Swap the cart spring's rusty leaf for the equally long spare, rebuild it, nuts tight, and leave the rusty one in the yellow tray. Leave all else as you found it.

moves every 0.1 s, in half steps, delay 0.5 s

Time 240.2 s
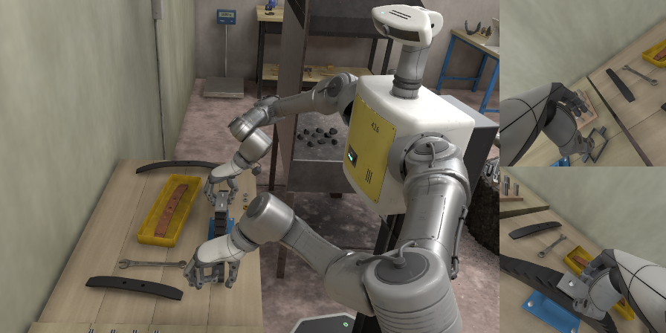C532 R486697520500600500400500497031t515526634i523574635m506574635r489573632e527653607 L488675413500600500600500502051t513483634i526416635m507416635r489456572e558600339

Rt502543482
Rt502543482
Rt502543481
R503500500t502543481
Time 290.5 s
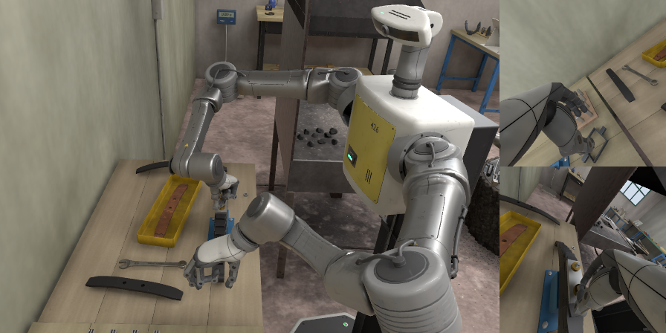C532 R487696513499600500560500580003t518538622i519565624m507548568r489546560e485612565 L488675413500600500600500502051t513483634i526416635m507416635r489456572e558600339

R500498503497620500500
R500498503499620502500
R502498504499620502500
R502498504497612503500
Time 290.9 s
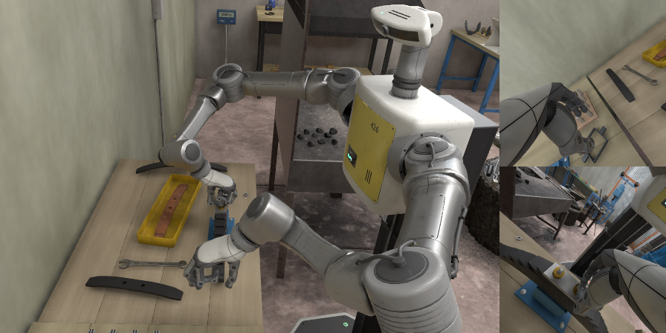C532 R486696513500600501600500503003t518538622i519565624m507548568r489546560e492618581 L488675413500600500600500502051t513483634i526416635m507416635r489456572e558600339

R503498503497598503500
R502500501499586502500e510430516
R503498500499564502500t501506498i501494497e490420494
R503496500499532502500t500501500i500499500
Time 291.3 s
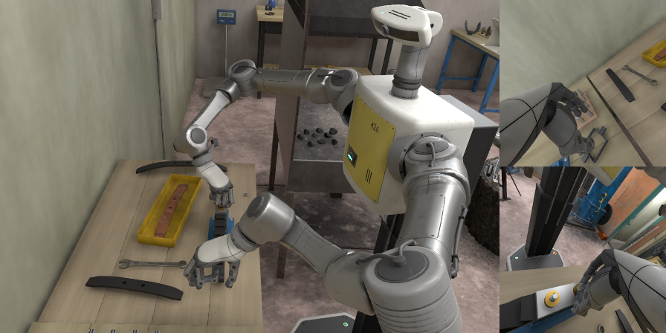C532 R486696513501600501565501424003t518538622i519565623m507548568r489546560e504618600 L488675413500600500600500502051t513483634i526416635m507416635r489456572e558600339

R503498500499508502500t500499500i500501500
hold
Rt500500499i500501500
R503498500t500499500i500501500
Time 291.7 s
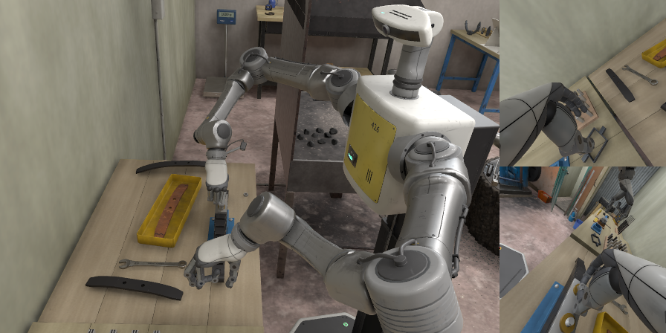C532 R486697514501600501495501400003t518538622i520565623m507548568r489546560e512608610 L488675413500600500600500502051t513483634i526416635m507416635r489456572e558600339

Rt499496500i499504500
Ri499504500
Rm500500501r500500501
Ri500501500m500499506r500498505
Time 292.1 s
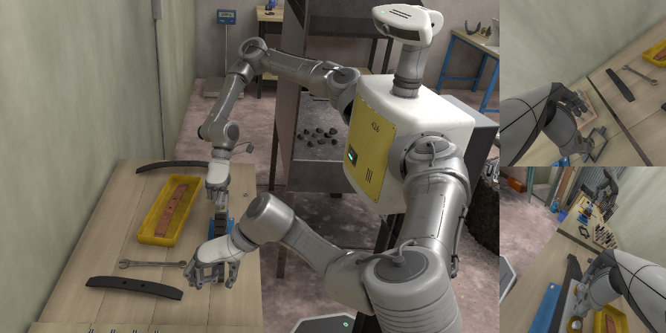C532 R486696514500600500480500402005t517536622i520567624m507548568r489546560e511602609 L488675413500600500600500502051t513483634i526416635m507416635r489456572e558599339

Rt500499500i500499500m500500506r500497507
Rm500500507r500498507
Ri499499500m500500506r500500506
Ri499500500m500499505
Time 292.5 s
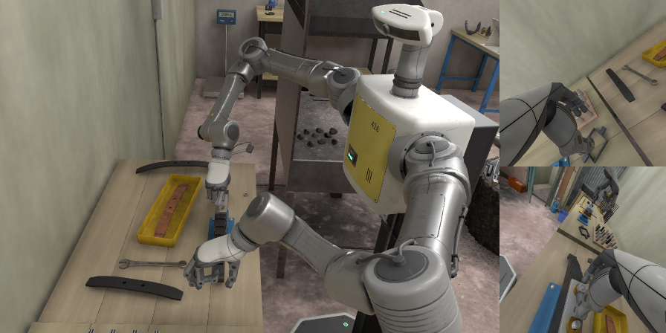C532 R486696514500600500481500402011t517533622i519571624m507548568r489546560e511602609 L488675413500600500600500502051t513483634i526416635m507416635r489456572e558599339

hold
R503498500500486500500m500500502r500500501
R501500498500456500500e509562508
R503500497500432500500e504580501
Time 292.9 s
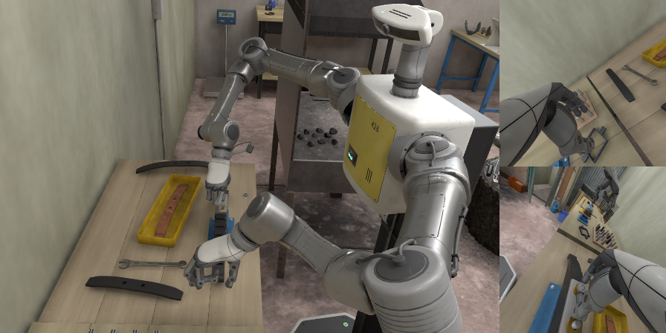C532 R486696514500600500481500402011t517532622i519570624m507548576r489543568e511602609 L488675413500600500600500502051t513483634i526416635m507416635r489456572e558599339

R503498500500416500500
R501498498500400500500
R504500495500386500500
R502498494500380500500
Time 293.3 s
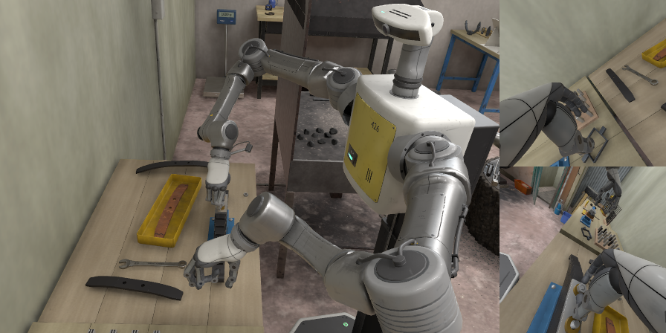C532 R486696514500600500489500401011t517531622i518570624m507547580r489544571e511603609 L488675413500600500600500502051t513483634i526416635m507416635r489456572e558599339

R502498494503378500500
R504498498503378500500
R504498498504378501500e441486398
R504498501503380503500e447470400
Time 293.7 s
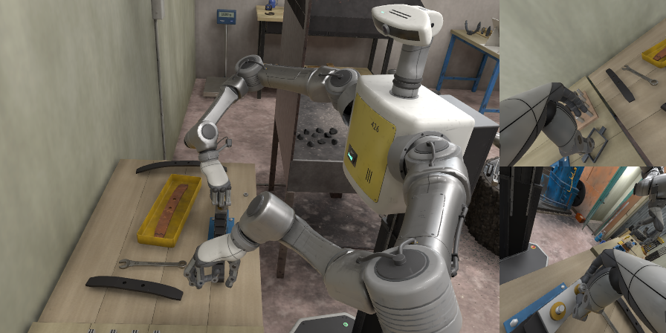C532 R486697514500600500553500415011t517531622i518571624m507547580r489544571e508617606 L488675413500600500600500502051t513483634i526416635m507416635r489456572e558600339

R503496500503380503500
R503498503504378501500
R503498503504378501500
R503498503503380503500
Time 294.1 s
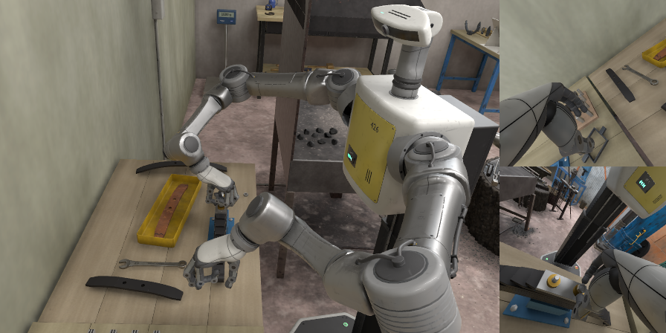C532 R486697513500600498599499489011t517531622i518571624m507547580r489544571e496620587 L488675413500600500600500502051t513483634i526416635m507416635r489456572e558600339

R502498504502380504500
R502498504500380503500
R500498506502378501500
R499498504502378504500
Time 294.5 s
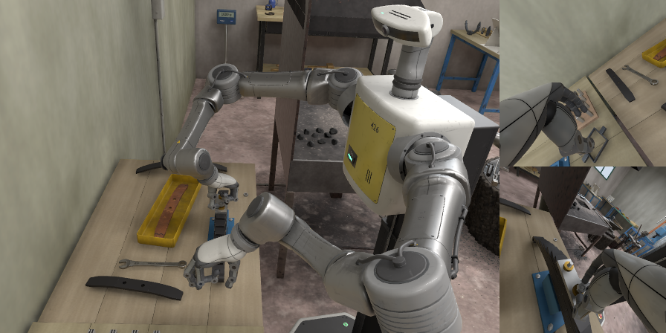C532 R487697513501600499570500571011t517531622i518571624m507547580r489544571e487615569 L488675413500600500600500502051t513483634i526416635m507416635r489456572e558600339

R499498504500380503500
R499496504500380500500
R502496504500380500500
R502498504499380502500
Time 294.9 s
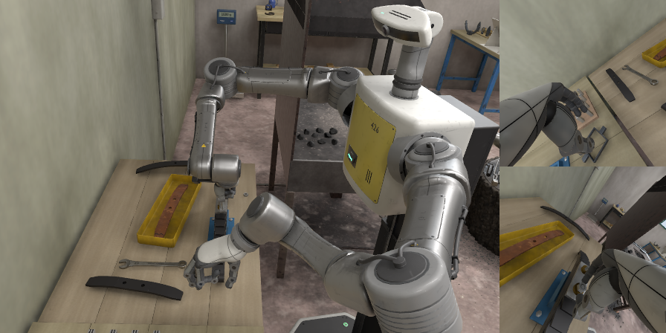C532 R487696513501600499489501599011t517531622i518571624m507547580r489544571e484607561 L488675413500600500600500502051t513483634i526416635m507416635r489456572e558600339

R500498503499380502500e533438569
R500498503497380500500e544440584
R503498503498380499500e560468614
R502498504498378499500e566488613
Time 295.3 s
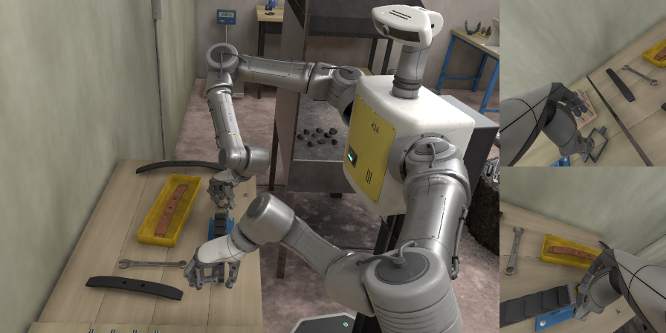C532 R487696514501600500415501553011t517531622i518571624m507547580r489544571e485597563 L488675413500600500600500502051t513483634i526416635m507416635r489456572e558600339

R500498506496378499500t500503500i500497500e545474564
R498496499494380498500t501505500i501495500e499434467
R497494495494400500500i500499500
R493492496497446500500t501505500
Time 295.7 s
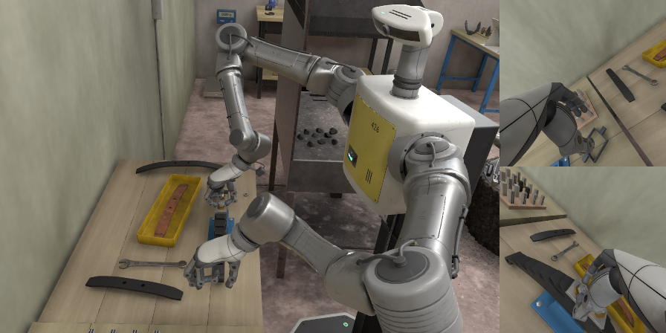C532 R487697514501600501406501467011t517531622i518571624m507547580r489544571e491585577 L488675413500600500600500502051t513483634i526416635m507416635r489456572e558599339

Rt500501500i500499500
R503496503498498499500t500504499i501494498m500500499
R503498503498516499500t501508497i502490496m500500496r500500497
R504500498498558499500t501512495i502488494
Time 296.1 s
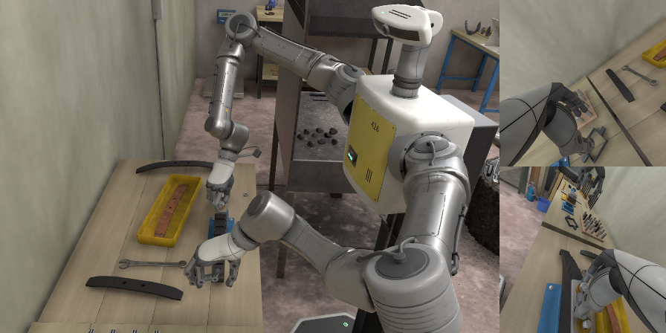C532 R486697514499600501466501406007t517534622i518568624m507547580r489544571e499577588 L488675413500600500600500502051t513483634i526416635m507416635r489456572e558600339

R506500500500592497500t501511496i502490496m500500496r500500497e545614625
R505498507501610498500t501513496i501494498m500500497r500500497e536624595
R505496504500618503500t501512496i501492497m500500497r500500497e504610532
R503496500499622504500t501511496m500500497r500500497
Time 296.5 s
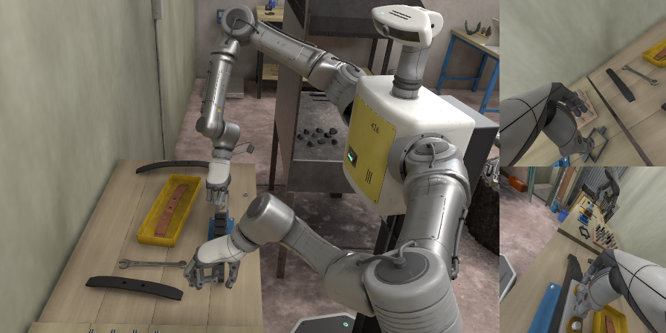C532 R486696514499600500480500402005t517536623i519566623m507547580r489544571e496571579 L488675413500600500600500502051t513483634i526416635m507416635r489456572e558600339

R504498498500622503500t501510497m500500497r500501497e449582434
R503498500500622503500t501510497m500500497r500501497e438566406
R504498498502622501500t501510497m500500497r500501497
R504498498502624501500t501510496m500500497e457564401
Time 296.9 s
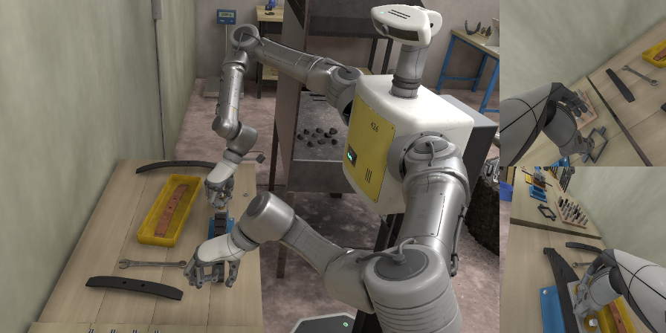C532 R486697514502600501423502436003t518537622i519565623m507547575r489544567e503589598 L488675413500600500600500502051t513483634i526416635m507416635r489456572e558599339

R504498498503622500500t501511496m500501498r500501498e458520397
R504498498503620500500t501511496m500501498e460474394
R504498498503622500500t501510496r500501499e468450406
R503498497503624500500t501510496m500501499r500501499e480460435 Le499508502
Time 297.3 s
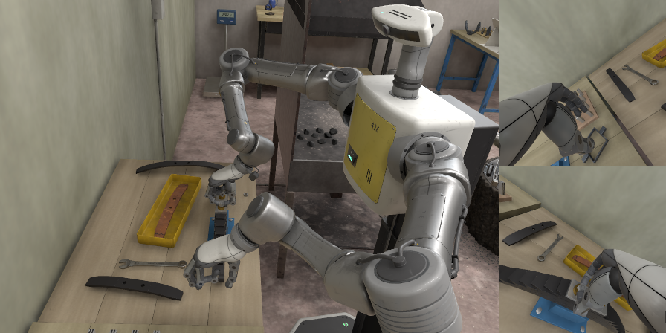C532 R487696514501600499402501520003t517537622i519565623m507547571r489545563e495606588 L488675413500600500600500502051t513483634i526416635m507416635r489456572e558600339

R501496498503622500500t501510496
R501496498500622500500t501510496e505532512
R500498500498620499500t501510496i502489495
R500498500498618499500t500510496
